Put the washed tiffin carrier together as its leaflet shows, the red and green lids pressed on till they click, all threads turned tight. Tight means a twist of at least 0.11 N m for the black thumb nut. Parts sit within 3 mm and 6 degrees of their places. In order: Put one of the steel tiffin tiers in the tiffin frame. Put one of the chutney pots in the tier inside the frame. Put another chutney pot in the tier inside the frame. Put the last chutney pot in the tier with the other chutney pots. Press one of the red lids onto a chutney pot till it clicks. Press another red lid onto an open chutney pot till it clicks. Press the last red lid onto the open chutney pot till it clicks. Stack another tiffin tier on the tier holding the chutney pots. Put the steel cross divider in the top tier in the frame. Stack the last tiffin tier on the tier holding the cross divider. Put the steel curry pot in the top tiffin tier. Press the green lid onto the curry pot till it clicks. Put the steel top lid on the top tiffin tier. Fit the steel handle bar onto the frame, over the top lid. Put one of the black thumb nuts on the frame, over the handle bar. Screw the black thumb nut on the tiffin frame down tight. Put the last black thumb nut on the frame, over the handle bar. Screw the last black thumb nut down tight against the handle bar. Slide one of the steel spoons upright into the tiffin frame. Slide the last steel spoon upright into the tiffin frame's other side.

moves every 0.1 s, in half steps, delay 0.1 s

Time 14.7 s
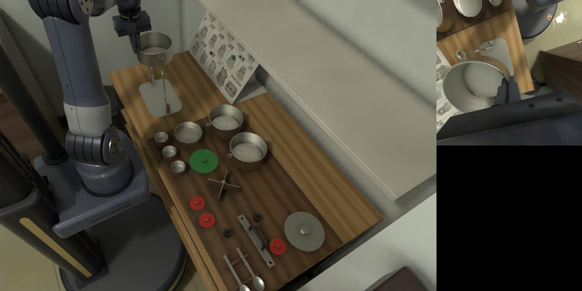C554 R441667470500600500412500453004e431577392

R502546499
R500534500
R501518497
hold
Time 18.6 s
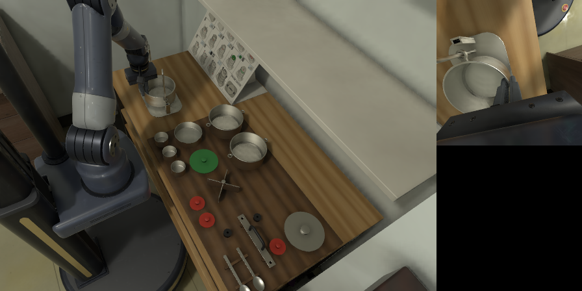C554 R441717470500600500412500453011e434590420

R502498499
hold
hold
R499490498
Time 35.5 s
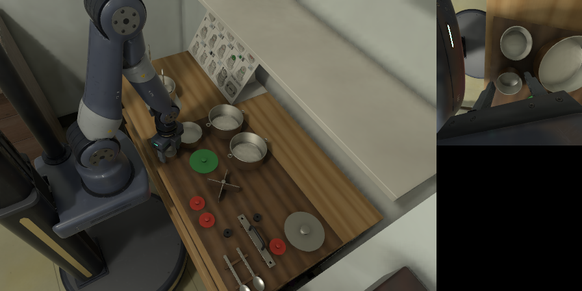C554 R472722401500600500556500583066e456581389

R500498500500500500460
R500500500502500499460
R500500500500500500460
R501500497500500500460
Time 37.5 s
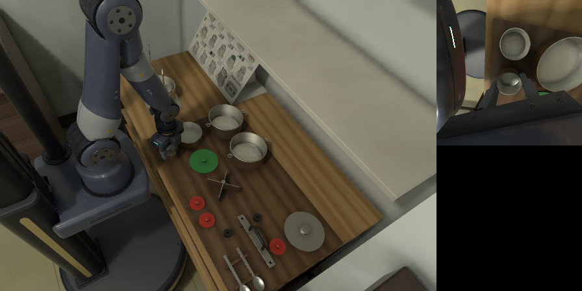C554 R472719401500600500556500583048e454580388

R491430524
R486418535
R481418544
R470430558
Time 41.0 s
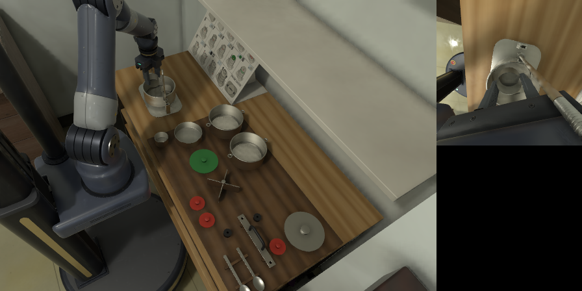C554 R448710482500600500556500583048e437591422

R499544498
R501534497
R502524499
R500512500
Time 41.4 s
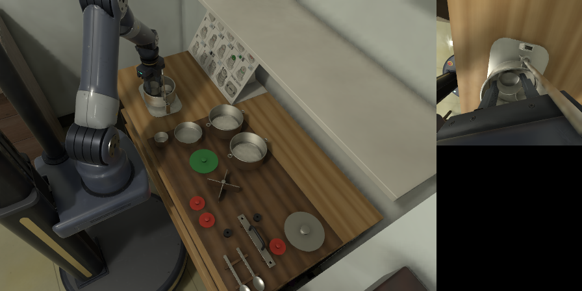C554 R448720482500600500556500583048e438595428

R499506498
hold
hold
hold
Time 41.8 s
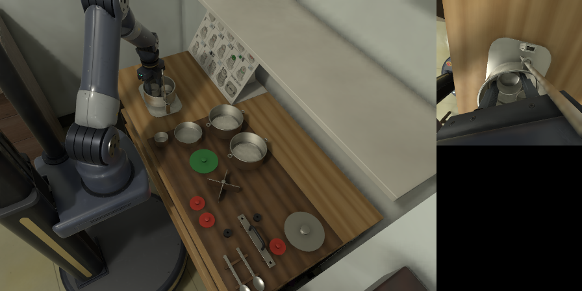C554 R448722482500600500556500583048e439597429

R502498499500500500510
R502500499500500500507
R499500498
R499498498
R499488498
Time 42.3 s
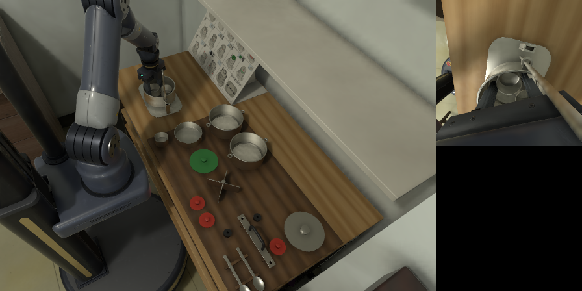C554 R448722482500600500556500583055e439597429

R501470497
R500452496501498502500
R501440493501494502500
R504436485500484500500
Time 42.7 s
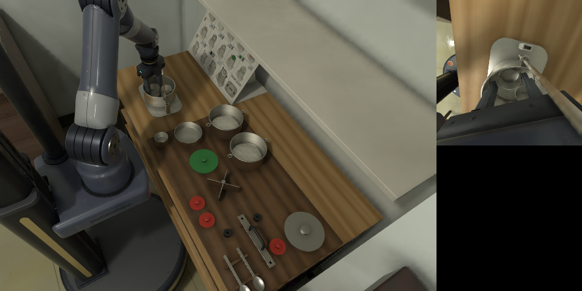C554 R448716482500600500556500583055e438594425

R504438476499472498500
R507444468500466500500
R509448463500464500500
R510454456500462500500
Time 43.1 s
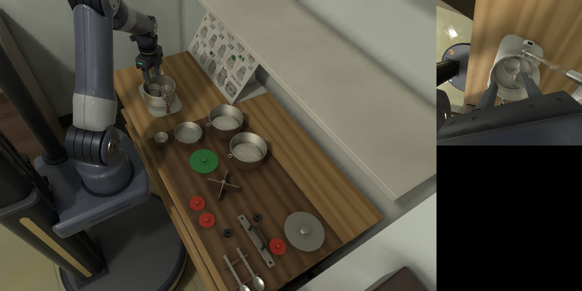C554 R449703477500600500540500592055e437586415

R510460451500462500500
R513466448500462500500
R512470446499462498500
R512470441499462498500
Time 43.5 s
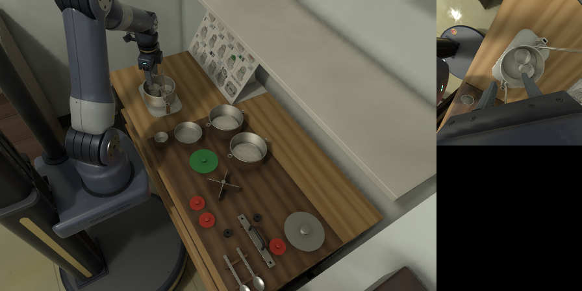C554 R452693466500600500508500600055e436579400

R514474440500464500500
R514476440500464500500
R514476440500462500500
R514480440499462498500
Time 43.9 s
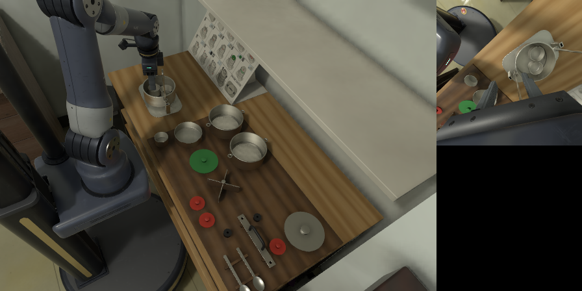C554 R454688455500600501483499599055e434576390

R513488443497464499500
R512494446498462501500
R512502450500462500500
R513512452499462498500
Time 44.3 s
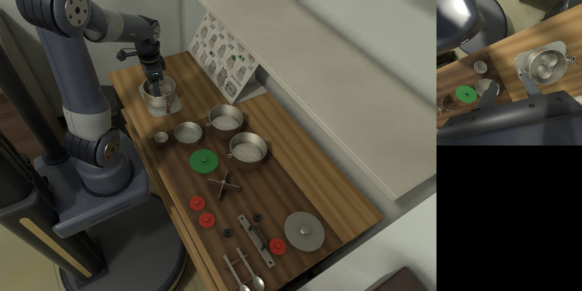C554 R457685442500600500455500589055e432574379

R512520455499462498500
R511528457500462500500
R509536458500462500500
R508542461499464498500
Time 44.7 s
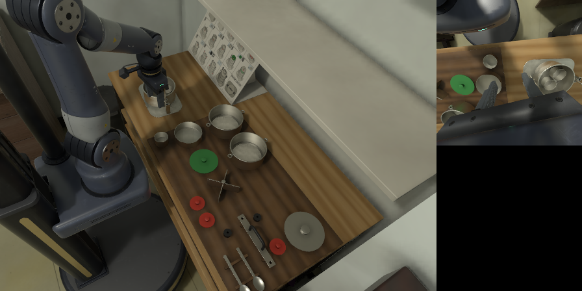C554 R460690431500600500429499570055e431574375

R509550463499462498500
R511554466500462500500
R509554467500464500500
R509552467499464498500
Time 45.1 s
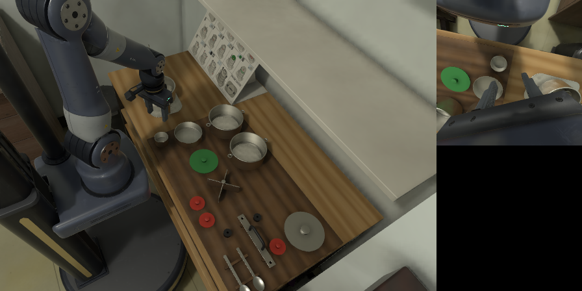C554 R461700424500600500413500550055e434575379

R507548468499466498500
R505540473500472500500
R505528482500482500500
R504516489499490498500
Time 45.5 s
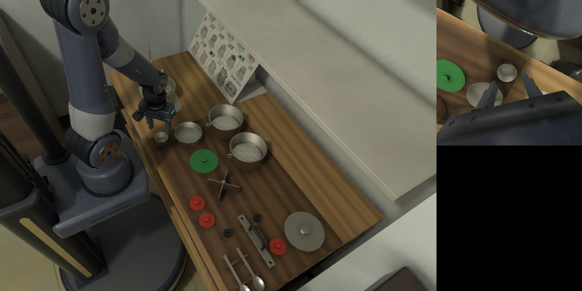C554 R463710418500600500404500527055e440576386

hold
hold
hold
hold
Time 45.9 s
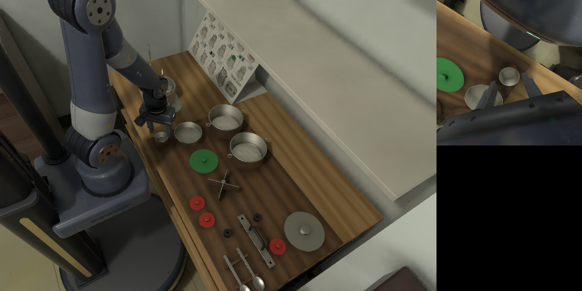C554 R463713416500600500403500523055e441577388

hold
R500512500501500502511
R502524499
R502530499500500500500
R500528500
R500526500
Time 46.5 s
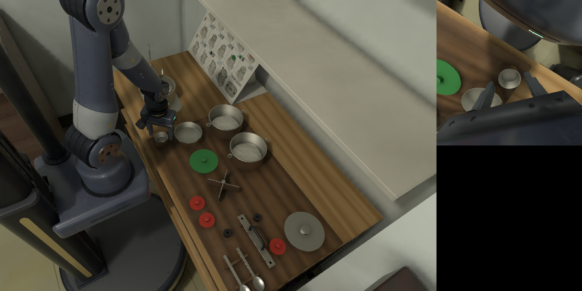C554 R463717417500600500403500523066e445579393

R501522497
R501512497
hold
hold
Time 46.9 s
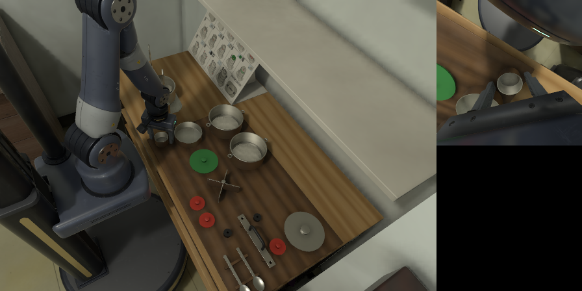C554 R463722416500600500403500523066e449581398

R500498500500500500460
R500498500500500500460
R499500498500500500460
R499500498500500500460
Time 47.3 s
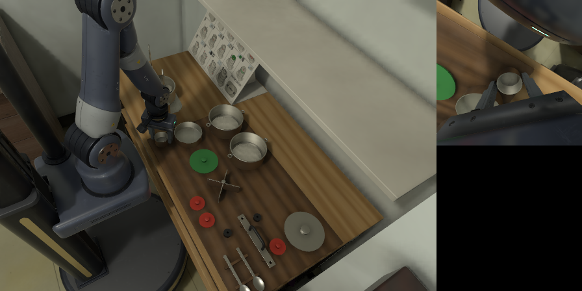C554 R463722417500600500403500523050e449581398

R499500498500500500460
R500500500500500500490
R500500500500500500490
R499500498500500500490
R501500497
hold
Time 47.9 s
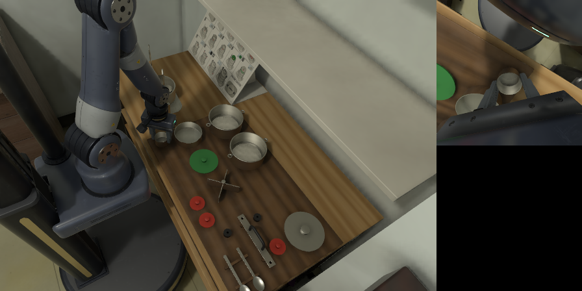C554 R463722417500600500403500523049e449581398

hold
hold
R500500500
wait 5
R500502500
hold
hold
R499484503
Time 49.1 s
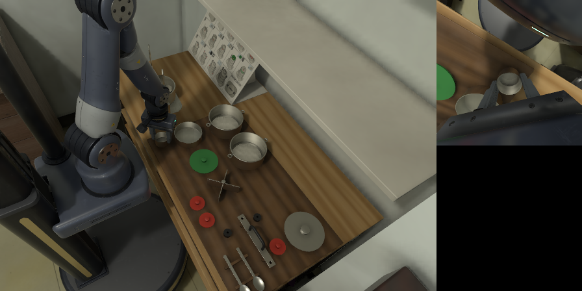C554 R463722417500600500403500523049e449581398

R499464507
R497440517502498499500
R495424527502496499500
R492410535500496500500
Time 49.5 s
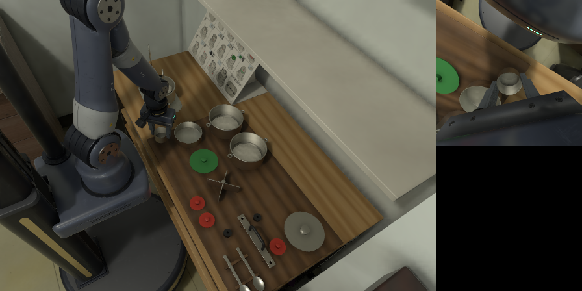C554 R463714419500600500402500522049e443578391

R492404539499496503500
R492404544501496502500
R491406551
R488412559500496500500
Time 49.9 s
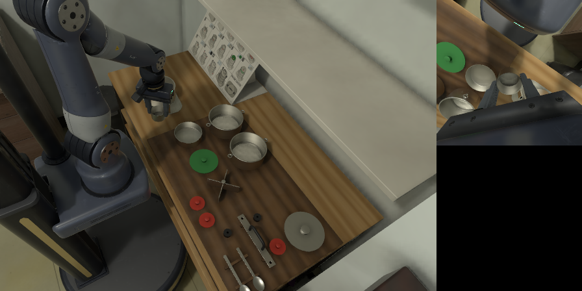C554 R461694427500600500402500519049e431574376

R488418568
R487424577499496503500
R486434582499496503500
R484440589501496502500
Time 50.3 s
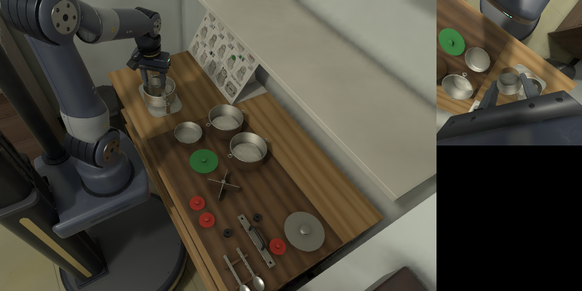C554 R458673445500600500401500516049e430574376

R485450591502496499500
R485478591500494500500
R486516582501494502500
R491560555501496502500
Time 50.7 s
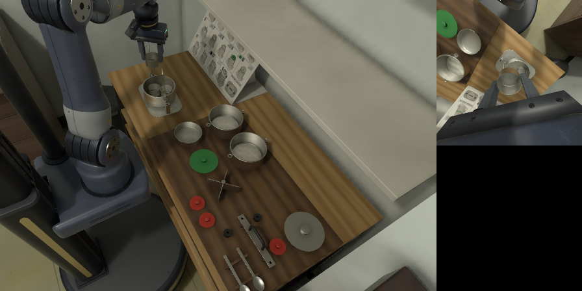C554 R455666464500600499401500513049e433577391

R497592521502496499500
R500606504502496499500
R500606500502496499500
R501598497
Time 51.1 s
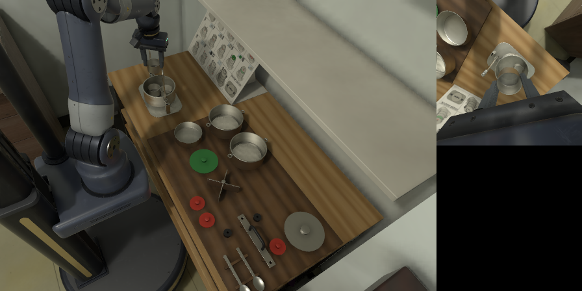C554 R454683470500600499401500510049e436579400

R501588497500498500500
R501562497
R501542497503498501500
R501520497
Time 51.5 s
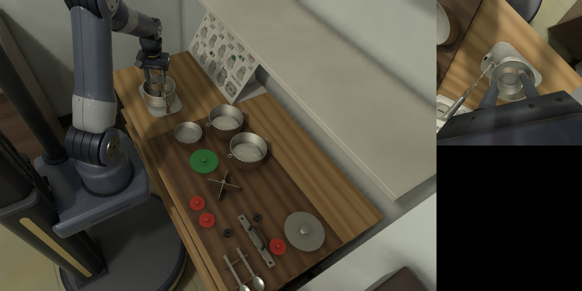C554 R454703470500600499400500508049e439585411

R501506497500500500500
hold
hold
hold
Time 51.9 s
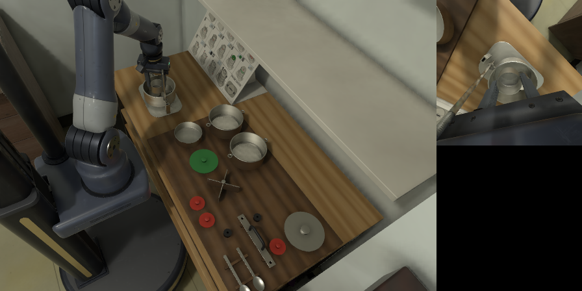C554 R454705470500600500400500508049e439585412

hold
hold
R501496497
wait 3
R499512498
R499526498
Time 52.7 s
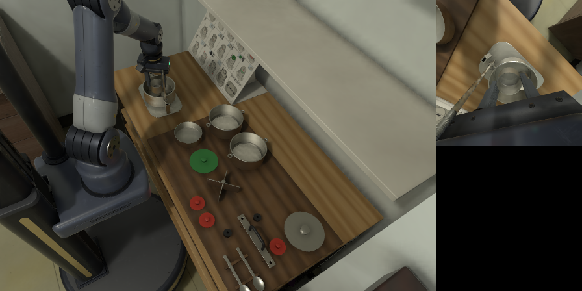C554 R454705470500600500400500508049e439585412

R499538498
R499544498
R501546497
R501544497
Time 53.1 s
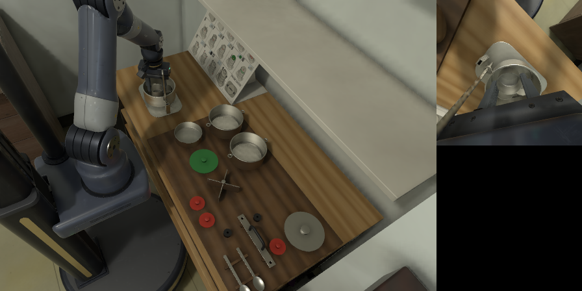C554 R454713470500600500400500508049e440588417

R501532497
R499522498
R500514500
R500508500
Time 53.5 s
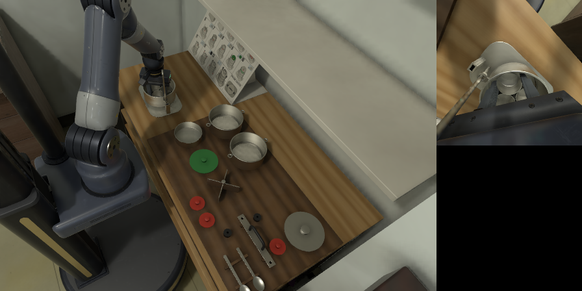C554 R454721470500600500400500508049e442592422

hold
hold
hold
R501498497500500500510
R501498497500500500506
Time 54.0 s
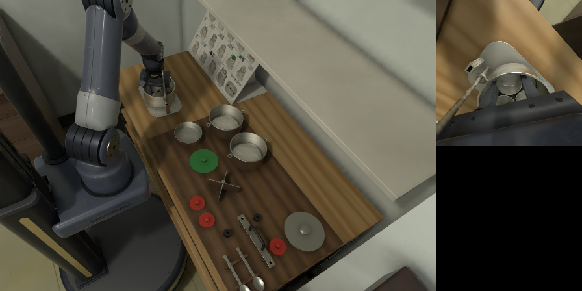C554 R454722470500600500400500508049e442593423

hold
hold
R499490498
R499472498
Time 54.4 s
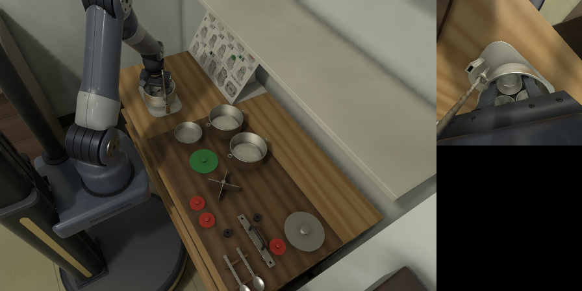C554 R454722470500600500400500508055e442592423

R501454497
R501440497
R500428500500504500500
R500412500500508500500
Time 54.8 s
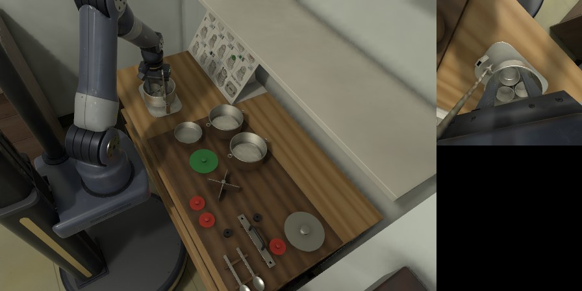C554 R454711470500600500400500508055e440588417

R498404496500510500500
R500398496500512500500
R501394497500512500500
R501394497500512500500
